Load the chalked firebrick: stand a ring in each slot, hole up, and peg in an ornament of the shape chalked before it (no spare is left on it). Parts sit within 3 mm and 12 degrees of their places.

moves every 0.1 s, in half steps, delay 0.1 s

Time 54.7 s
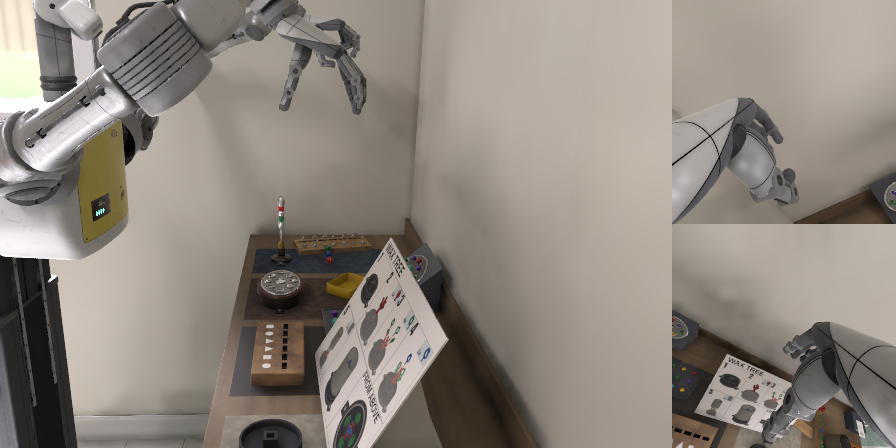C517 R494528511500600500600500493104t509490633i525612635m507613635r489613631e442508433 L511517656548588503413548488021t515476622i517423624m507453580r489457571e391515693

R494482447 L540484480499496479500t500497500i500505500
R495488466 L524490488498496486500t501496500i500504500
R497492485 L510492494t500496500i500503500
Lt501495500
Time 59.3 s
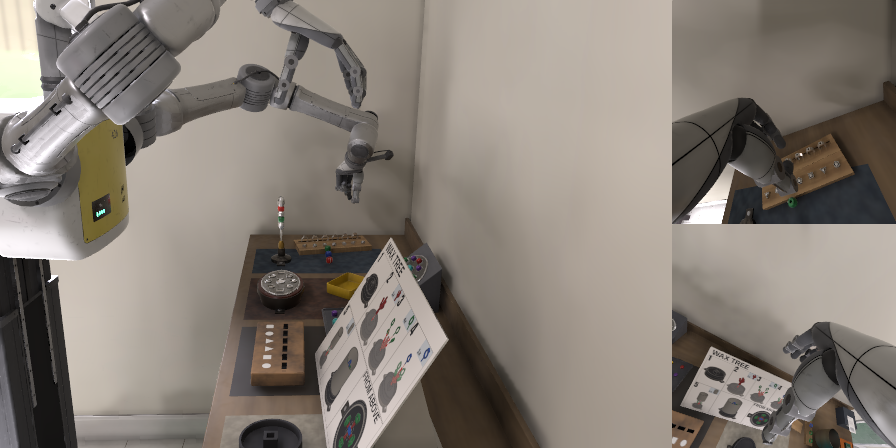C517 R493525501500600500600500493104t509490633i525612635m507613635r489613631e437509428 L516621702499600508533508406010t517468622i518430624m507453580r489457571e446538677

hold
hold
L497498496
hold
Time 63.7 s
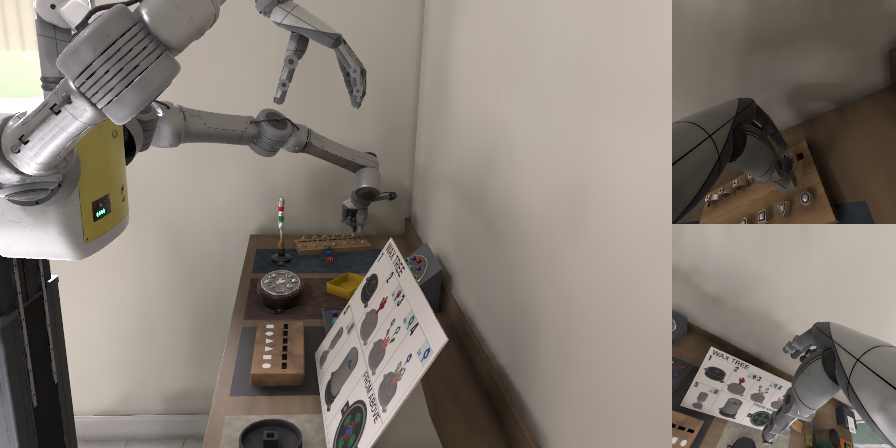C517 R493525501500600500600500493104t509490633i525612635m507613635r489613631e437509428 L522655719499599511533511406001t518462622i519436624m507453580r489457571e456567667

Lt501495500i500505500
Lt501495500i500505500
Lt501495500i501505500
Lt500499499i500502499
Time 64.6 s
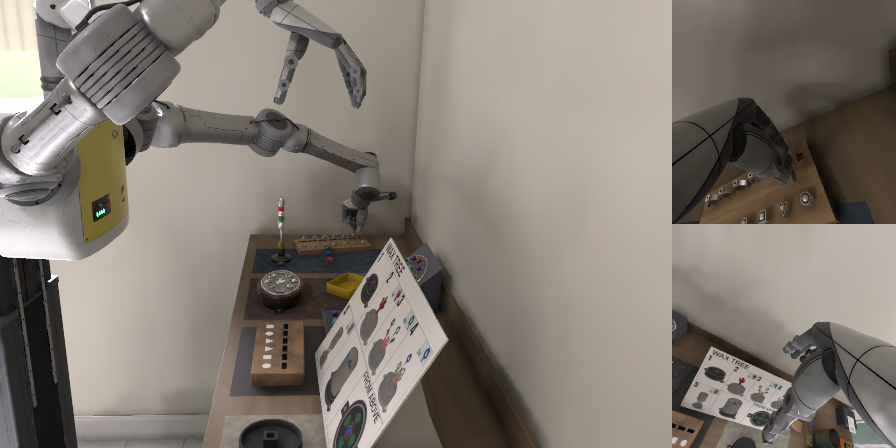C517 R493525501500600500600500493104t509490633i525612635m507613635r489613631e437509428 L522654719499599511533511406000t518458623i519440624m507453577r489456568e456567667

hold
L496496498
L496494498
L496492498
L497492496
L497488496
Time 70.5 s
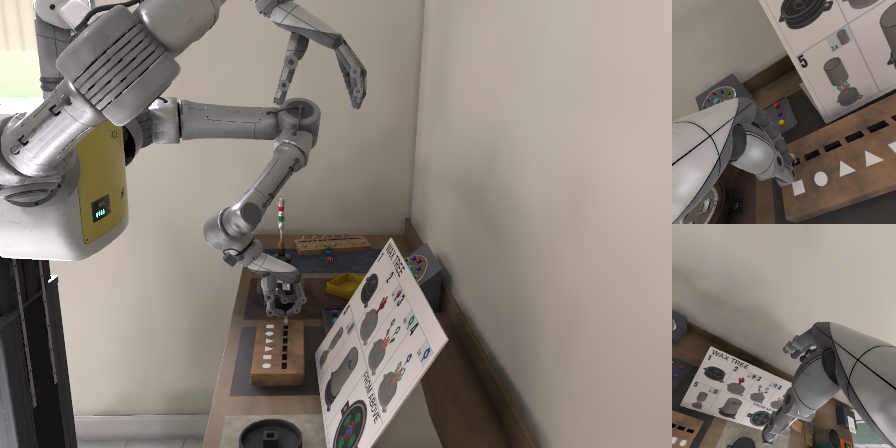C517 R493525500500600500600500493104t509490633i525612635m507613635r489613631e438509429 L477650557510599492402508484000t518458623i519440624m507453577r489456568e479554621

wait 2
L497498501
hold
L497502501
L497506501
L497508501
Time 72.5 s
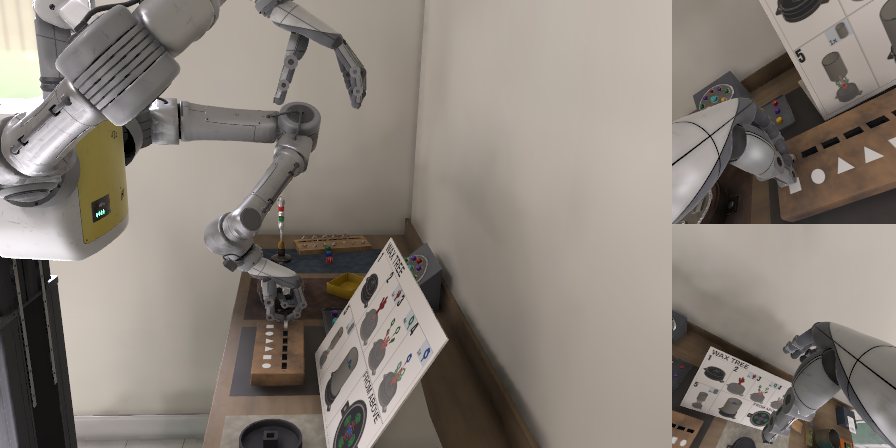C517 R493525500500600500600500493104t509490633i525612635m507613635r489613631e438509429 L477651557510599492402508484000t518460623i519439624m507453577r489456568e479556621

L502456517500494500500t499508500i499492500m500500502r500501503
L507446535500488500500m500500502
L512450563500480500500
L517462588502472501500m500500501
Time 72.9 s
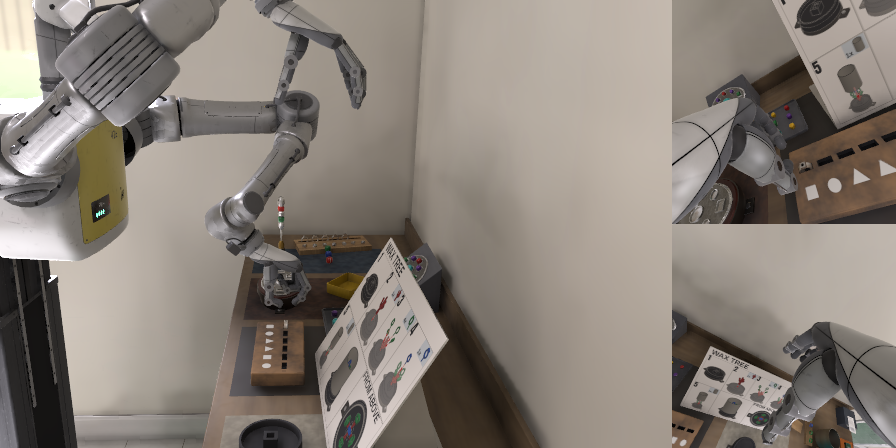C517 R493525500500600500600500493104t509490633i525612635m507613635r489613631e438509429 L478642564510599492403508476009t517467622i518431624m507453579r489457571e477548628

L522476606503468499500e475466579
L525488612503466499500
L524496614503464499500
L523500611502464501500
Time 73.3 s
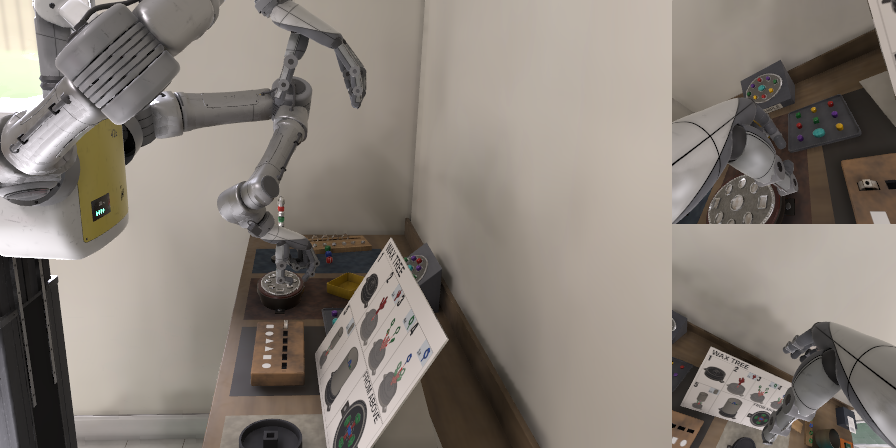C517 R493525500500600500600500493104t509490633i525612635m507613635r489613631e438509428 L484639586512599496412509454009t517467622i518431624m507453580r489457571e471542645

L523498611502464501500
L525498612504464500500
L525498612504464500500
L524500610502464501500
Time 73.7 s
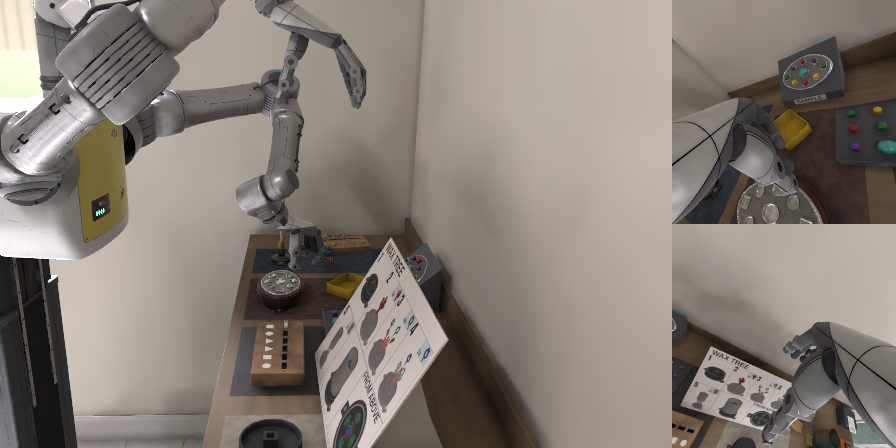C517 R493525501500600500600500493104t509490633i525612635m507613635r489613631e438509428 L489639610512599500426509433009t517467622i518431624m507453580r489457571e461540661

L524498610502464501500e455488551
L525498612503464499500e458484546
L526496610503464499500
L525498612504464502500
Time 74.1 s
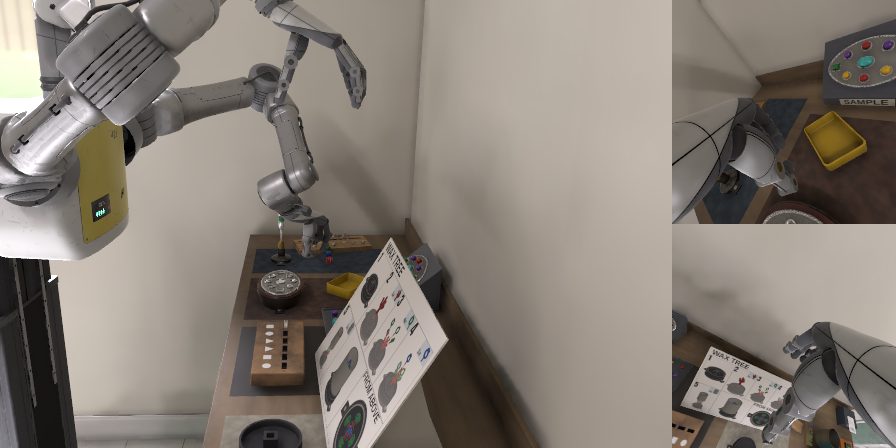C517 R493524501500600500600500493104t509490633i525612635m507613635r489613631e438509428 L494639633511599504446509417009t517467622i518431624m507453580r489457571e452537671

L524500610504466502500
L526498610502466501500
L526498610502464501500
L525496612502464501500
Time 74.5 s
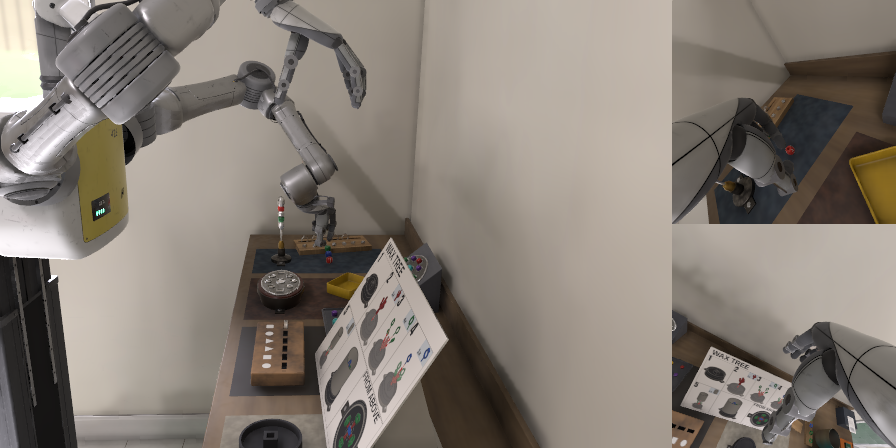C517 R493525501500600500600500493104t509490633i525612635m507613635r489613631e438509428 L500639656508599507468509406009t517467622i518431624m507453580r489457571e444537678

L524496610502464501500
L524498610502464501500
L525498608502464501500
L524498610502466501500e506510497
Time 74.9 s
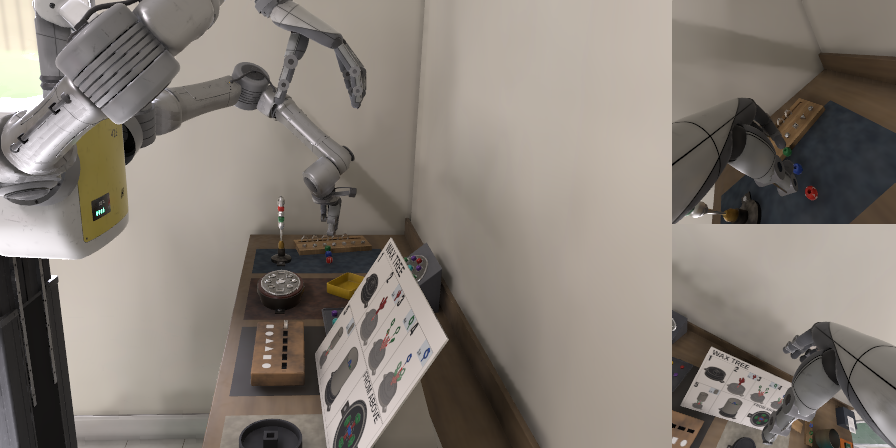C517 R493525501500600500600500493104t509490633i525612635m507613635r489613631e438509428 L505639679504599509493509401009t517467622i518431624m507453580r489457571e441538681

L526498610502466501500e513518493
L527498609503466499500e519526490
L525506608502466501500
L523516602502466501500
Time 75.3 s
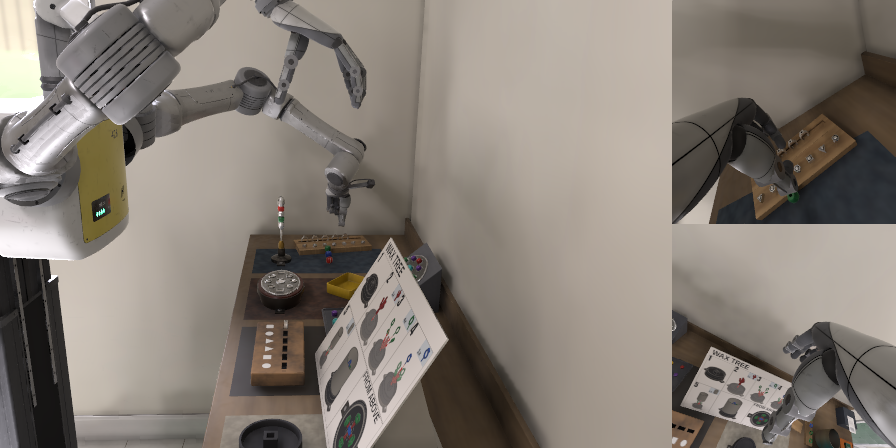C517 R493525501500600500600500493104t509490633i525612635m507613635r489613631e438509428 L511640702501599510517510402009t517467622i518431624m507453580r489457571e443543680

L518530586502472501500
L512540563503480499500
L505540534503490499500
L501534512503496499500
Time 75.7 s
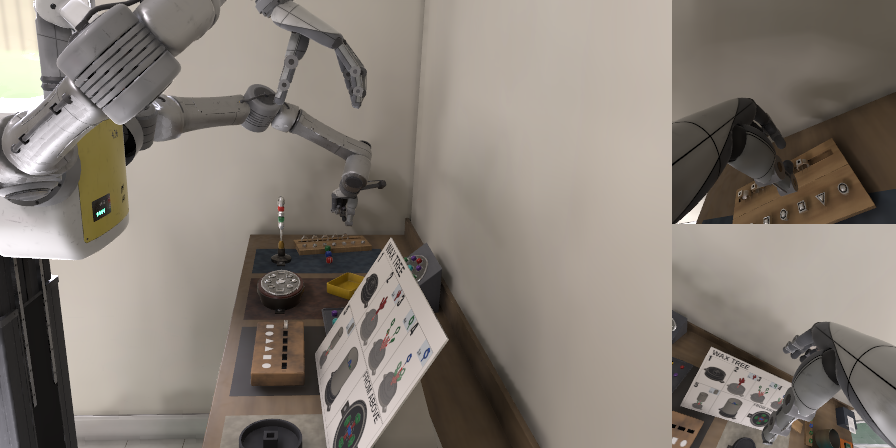C517 R493525501500600500600500493104t509490633i525612635m507613635r489613631e437509428 L514647717498599510533510406009t517467622i518431624m507453580r489457571e449554676

L498518499
L497506496501500498500
hold
hold
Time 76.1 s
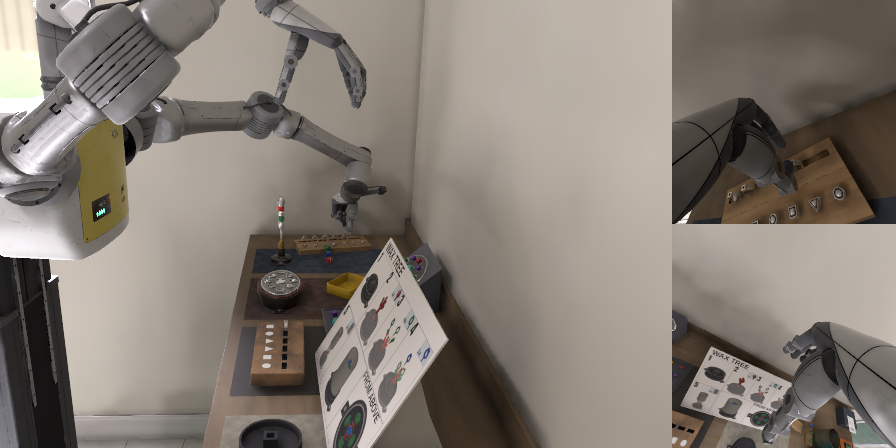C517 R493525501500600500600500493104t509490633i525612635m507613635r489613631e437509428 L514650717499599511533511406009t517467622i518431624m507453580r489457571e450556675

hold
hold
L498496495
L499494493
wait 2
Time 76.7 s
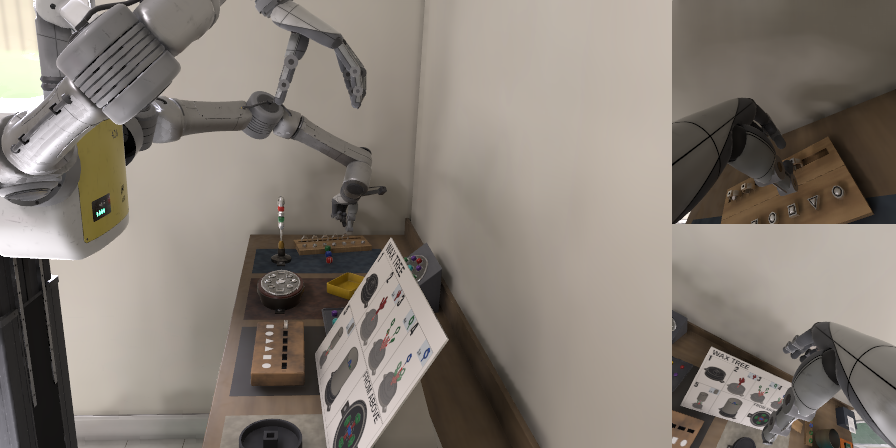C517 R493525501500600500600500493104t509490633i525612635m507613635r489613631e437509428 L514650716499599511533511406009t517467622i518431624m507453580r489457571e450556675

L496498498
hold
L496504498
L496512500
L496516498
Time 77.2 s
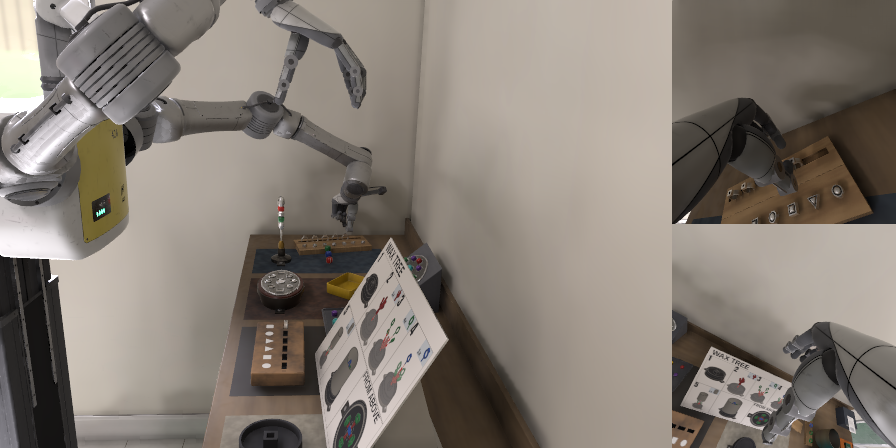C517 R493525501500600500600500493104t509490633i525612635m507613635r489613631e437509428 L514651716499599511533511406009t517467622i518431624m507453580r489457571e450557675

L498516499
L498512499
L496508498
L497502496
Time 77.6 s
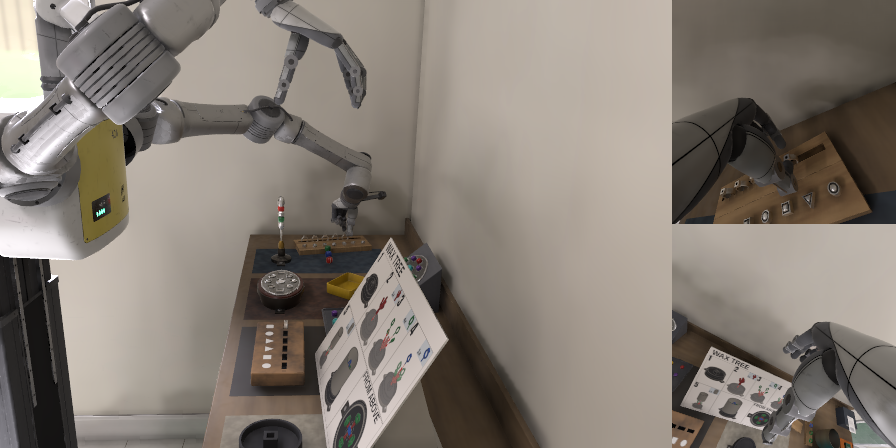C517 R493525501500600500600500493104t509490633i525612635m507613635r489613631e437509428 L514654717498599511533511406009t517467622i518431624m507453580r489457571e451560674

hold
hold
Lt500498500i500502500
Lt501495500i500505500
Lt501494500i501505500
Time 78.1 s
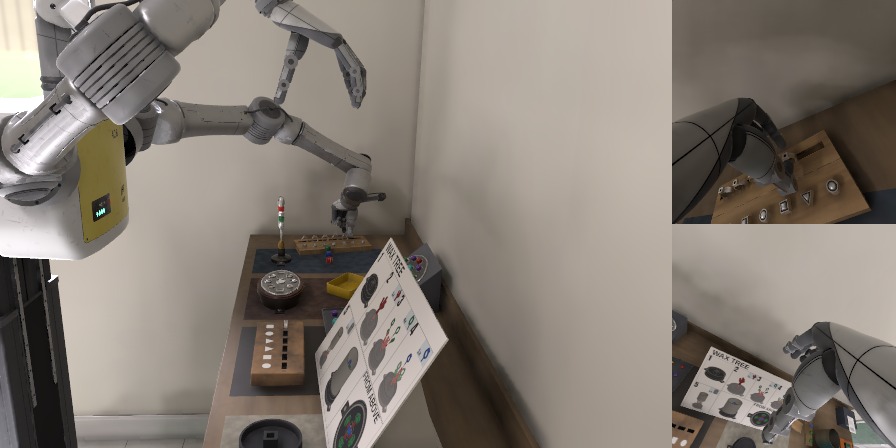C517 R493525501500600500600500493104t509490633i525612635m507613635r489613631e437509428 L514655717499599511533511406008t517466623i518432624m507453580r489457571e451560674

Lt501494500i501506500
Lt501494500i501506500
Lt501494500i500506500
Lt501494500i500506500
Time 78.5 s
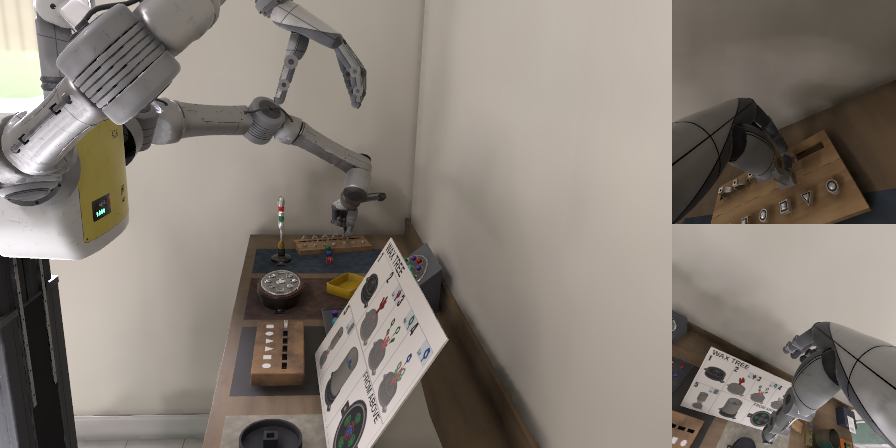C517 R493525501500600500600500493104t509490633i525612635m507613635r489613631e437509428 L514655717499599511533511406000t518459623i519439624m507453580r489457571e451560674

Lt500498499i500502498
Lm500500498r500500499
Li500502498r500500498
Lm500500497r500499497
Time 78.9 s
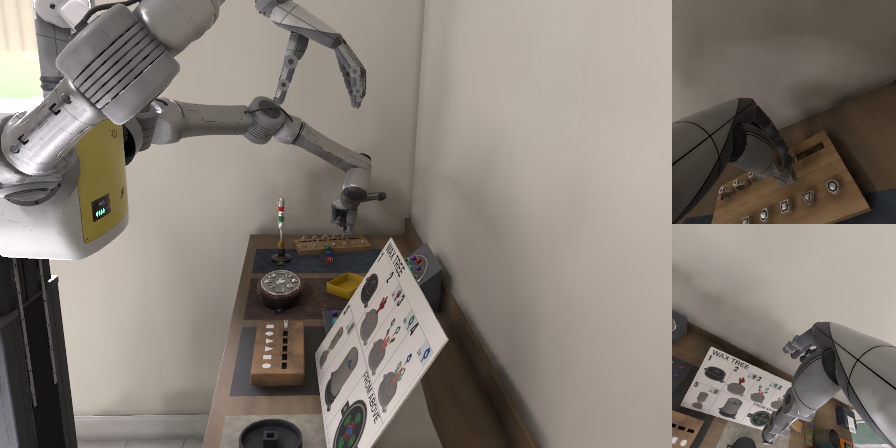C517 R493525501500600500600500493104t509490633i525612635m507613635r489613631e438509428 L514655717499599511533511406000t518458623i519440624m507453579r489457570e451560674

hold
hold
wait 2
L498496499
L498494499
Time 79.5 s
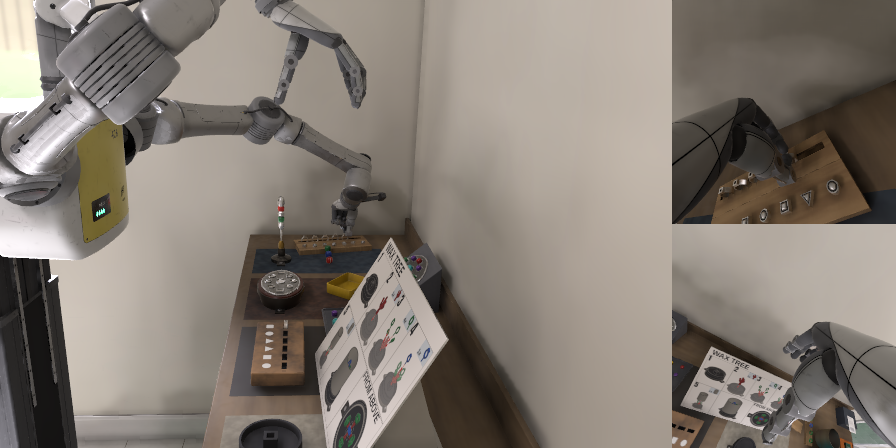C517 R493525501500600500600500493104t509490633i525612635m507613635r489613631e438509428 L514655717499599511533511406000t518458622i519440624m507453576r489456568e451560674

L496492498
L496490498
L496484498
L497476496
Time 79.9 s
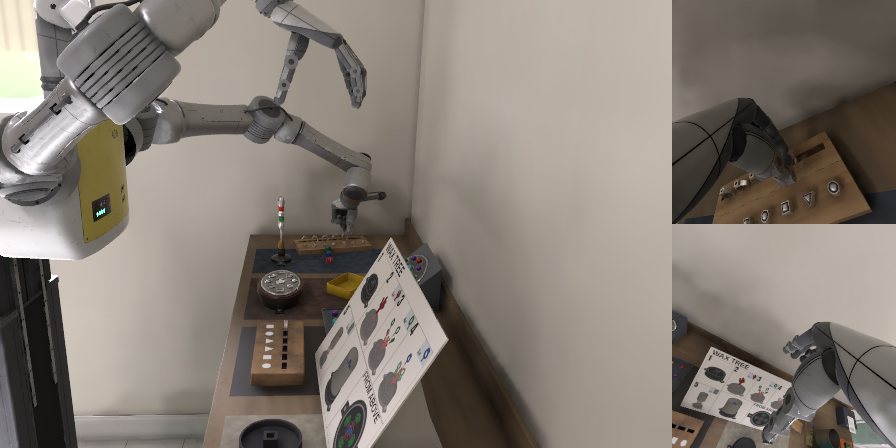C517 R493525501500600500600500493104t509490633i525612635m507613635r489613631e437509428 L514654717499599511533511406000t518458623i519440624m507453576r489456568e450559674

L497464492500502500500
L494452486500504500500
L488444462500510500500
L482446439500518500500
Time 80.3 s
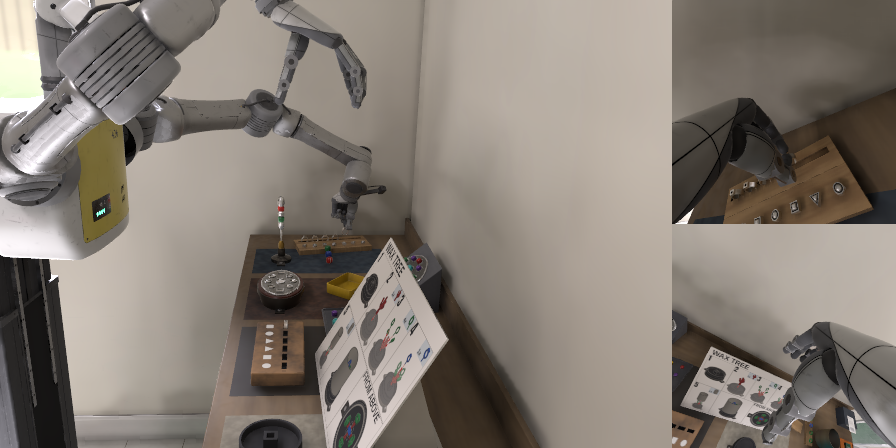C517 R493525501500600500600500493104t509490633i525612635m507613635r489613631e437509428 L513646715499599511531511406000t518458623i519440624m507453576r489456568e447551677

L478456412500526500500
L475470397500532500500
L473484387500534500500
L471494383500536500500
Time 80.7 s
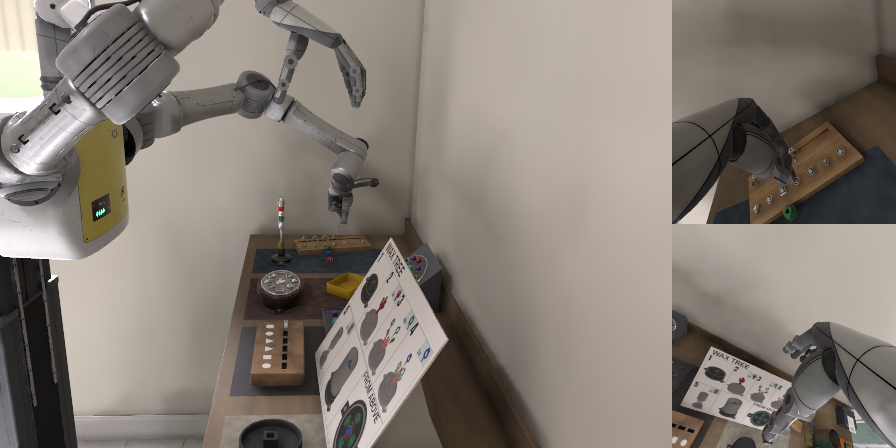C517 R493525501500600500600500493104t509490633i525612635m507613635r489613631e437509428 L509639697502599511512511401000t518458623i519440624m507453576r489456568e442540681

L471498381498536499500e503480495
L471498381498536499500e510484489
L471498381498536499500e517490484
L471498381498536499500e521494482
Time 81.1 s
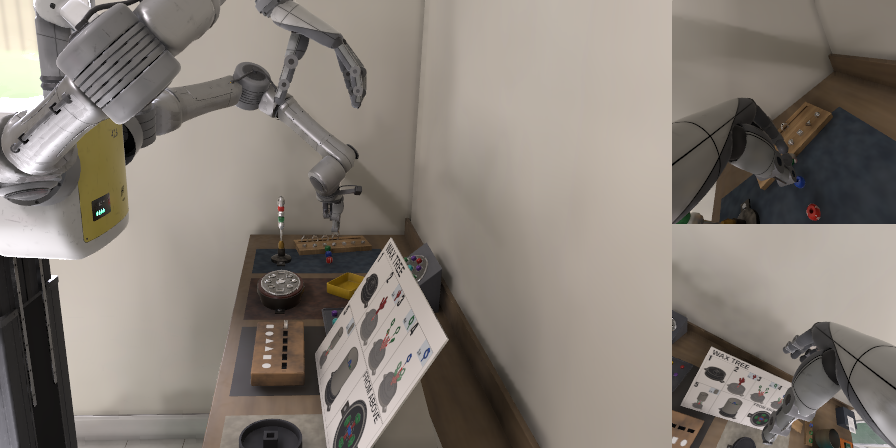C517 R493525501500600500600500493104t509490633i525612635m507613635r489613631e438509428 L504639673506599510487511401000t518458623i519440624m507453576r489456568e443537679

L471498381498536499500
L472498384498534499500
L471500383500534500500
L472498384498536499500
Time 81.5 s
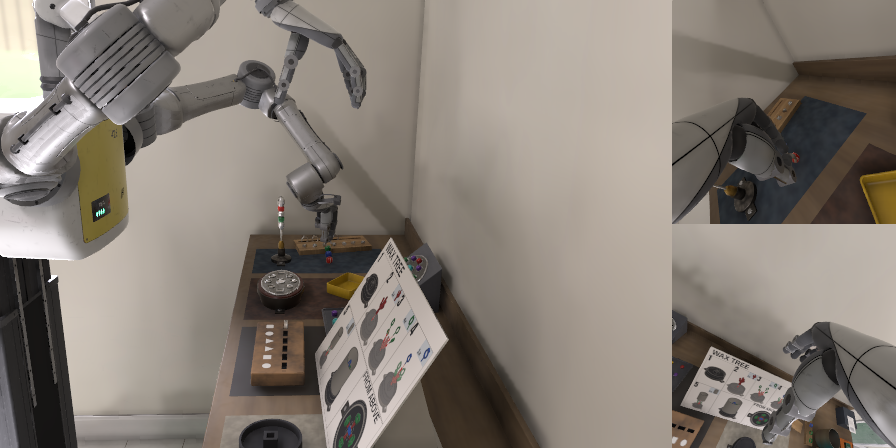C517 R493525501500600500600500493104t509490633i525612635m507613635r489613631e438509429 L499639649509599508463511408000t518458623i519440624m507453576r489456568e448537675

L472498384498536499500
L472498384498536499500e549504449
L472498384498536499500
L472498384497536501500
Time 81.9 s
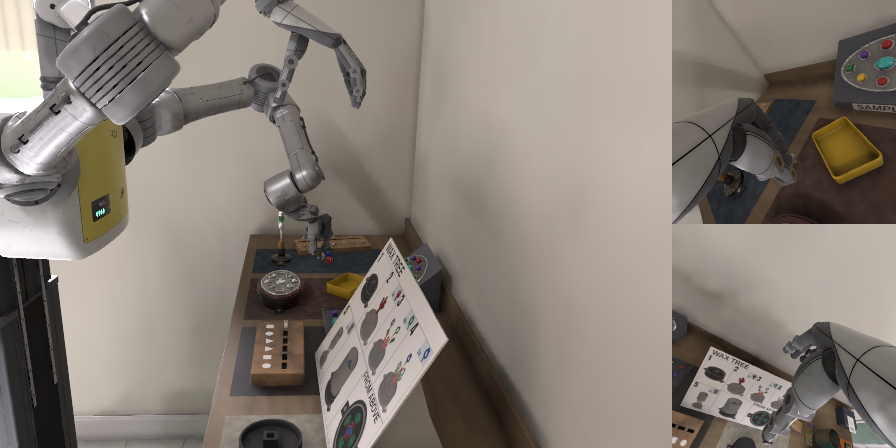C517 R493525501500600500600500493104t509490633i525612635m507613635r489613631e438509428 L494639625512599505441511420000t518458623i519440624m507453576r489456568e458538665

L471500386497534501500
L472500384498534499500
L472498384498536499500
L472498384498536499500e545512418
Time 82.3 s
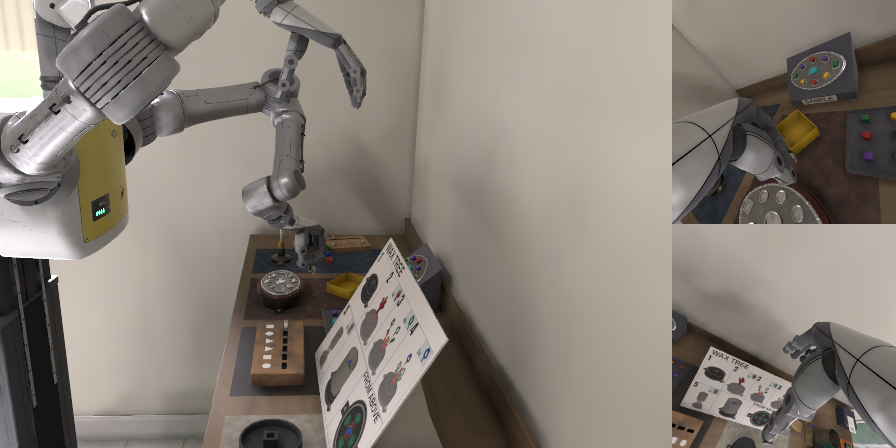C517 R493525501500600500600500493104t509490633i525612635m507613635r489613631e438509428 L489639601513599501423511437000t518458623i519440624m507453576r489456568e468541650

L471498386498536499500e542506416
L473498387497536501500
L473500387497536501500
L473502387497536501500
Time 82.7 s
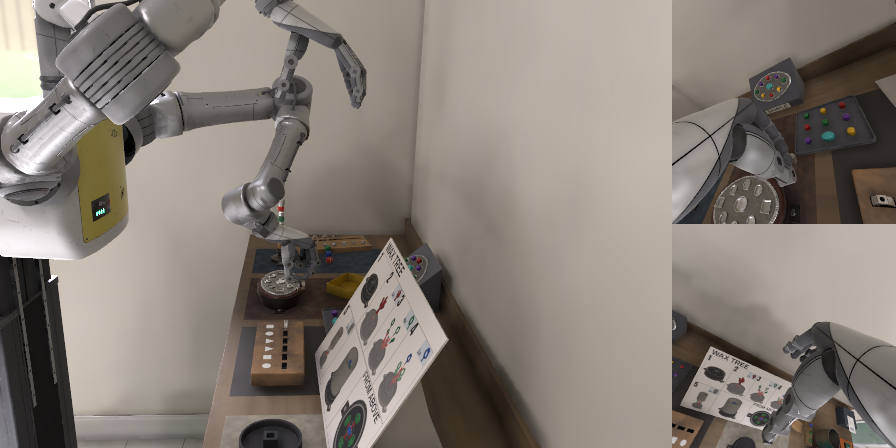C517 R493525500500600500600500493104t509490633i525612635m507613635r489613631e438509428 L483639577512599497409510459000t518458623i519440624m507453576r489456568e475543632

L474504394496534498500
L477510405496530498500
L481518425497524501500
L483524442497518501500
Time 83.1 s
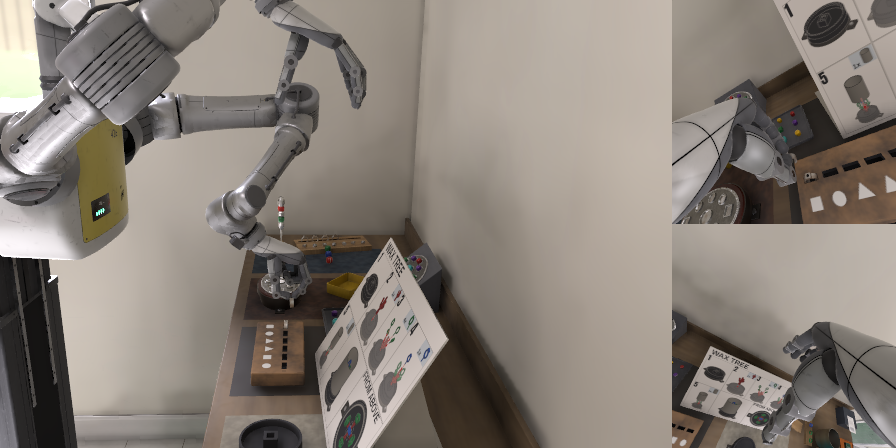C517 R493525500500600500600500493104t509490633i525612635m507613635r489613631e438509428 L479641556512599494402510481000t518458623i519440624m507453576r489456568e479547617

L491528466498512499500
L494528486
L497516496
hold
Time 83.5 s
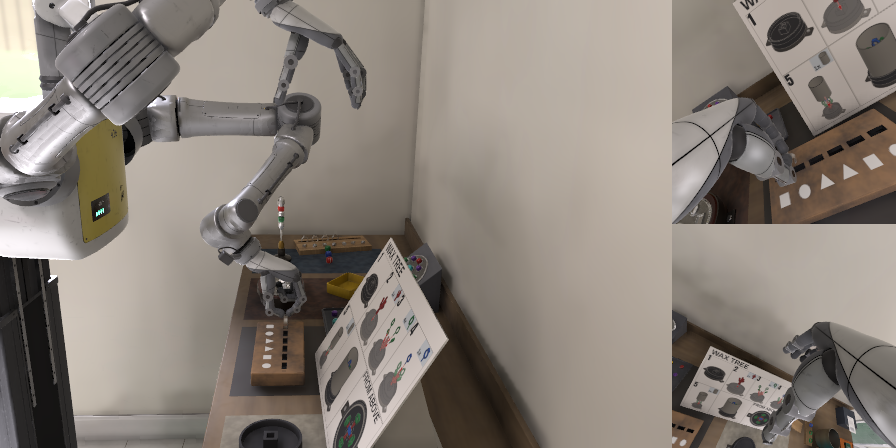C517 R493525500500600500600500493104t509490633i525612635m507613635r489613631e438509428 L477646549511599492401510488000t518458623i519440624m507453576r489456568e480551612

hold
L498498504
hold
L498500504
L499500506
L499500506
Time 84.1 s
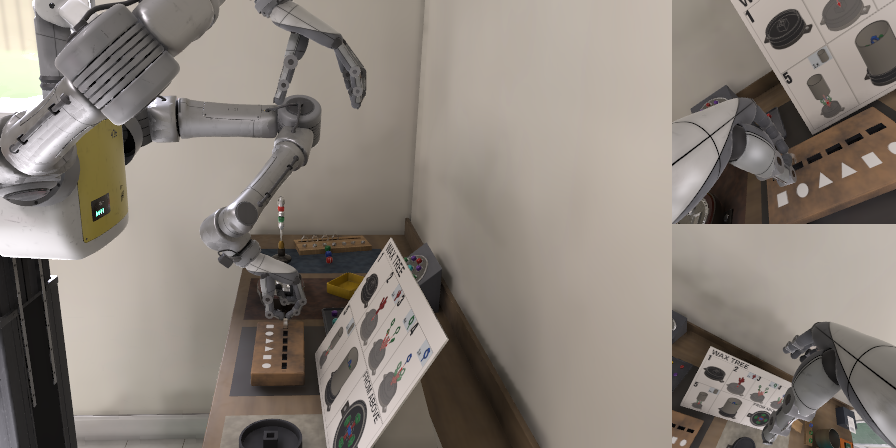C517 R493525500500600500600500493104t509490633i525612635m507613635r489613631e438509428 L477647549511599492401510487000t518458623i519440624m507453576r489456568e480551613

hold
hold
hold
L497508501497498501500
L498516499
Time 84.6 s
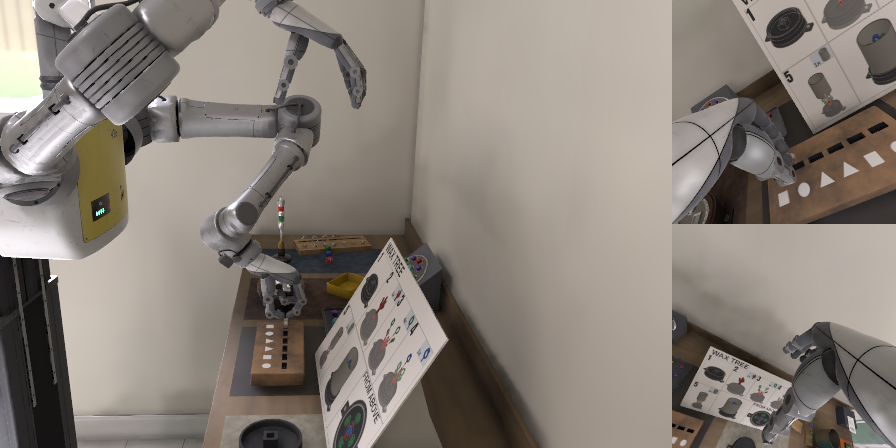C517 R493525500500600500600500493104t509490633i525612635m507613635r489613631e438509428 L477647550511599492401510487000t518458623i519440624m507453576r489456568e480552613

L498516499
L497510501
hold
L497502501
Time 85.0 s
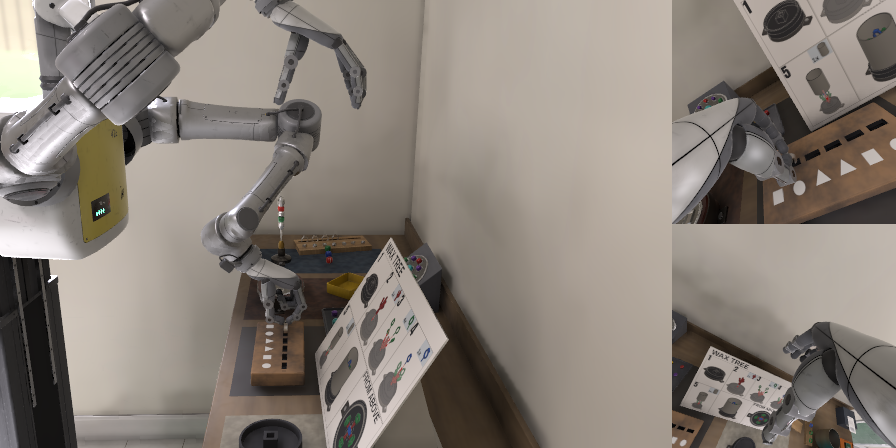C517 R493525500500600500600500493104t509490633i525612635m507613635r489613631e438509428 L477650550511599491401509487000t518458623i519440624m507453576r489456568e480554613

hold
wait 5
L498498499
hold
hold
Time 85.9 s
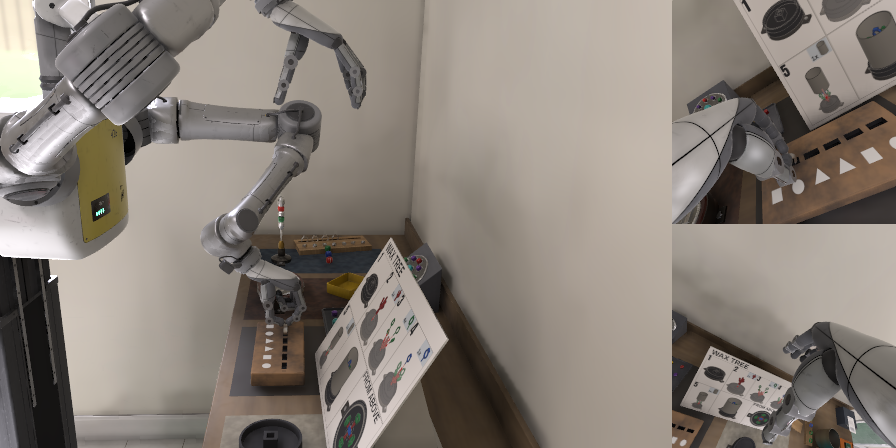C517 R493525500500600500600500493104t509490633i525612635m507613635r489613631e438509428 L477650549511599491401510487000t518458623i519440624m507453576r489456568e480554612

hold
L498502504
L498506504
L498508504
L497508501
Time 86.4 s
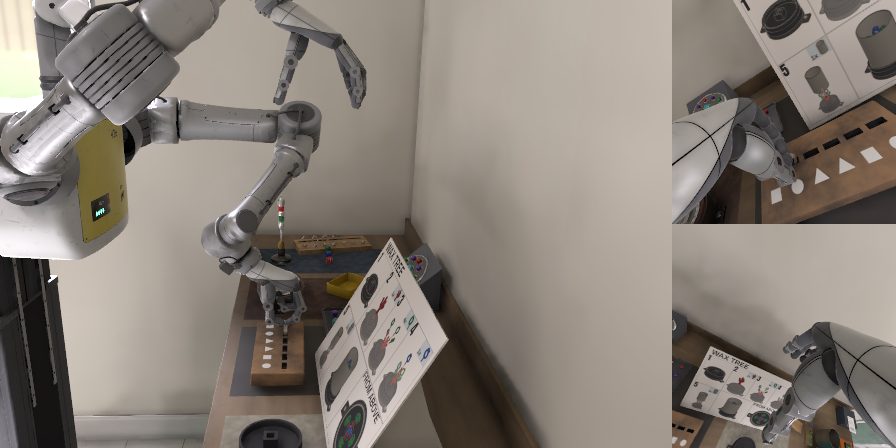C517 R493525500500600500600500493104t509490633i525612635m507613635r489613631e438509428 L477651549511599491401510486000t518458623i519440624m507453576r489456568e480555612

L497506501
L497504501
hold
hold
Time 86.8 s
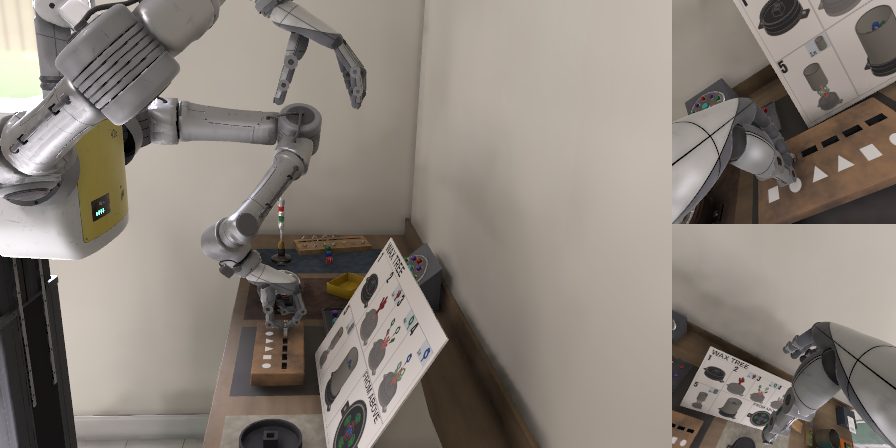C517 R493525500500600500600500493104t509490633i525612635m507613635r489613631e438509428 L477653549511599491401510487000t518458623i519440624m507453576r489456568e479556612

hold
L499500502i500501500
Lt500500501i500501500
L497498501t500501500i500499500
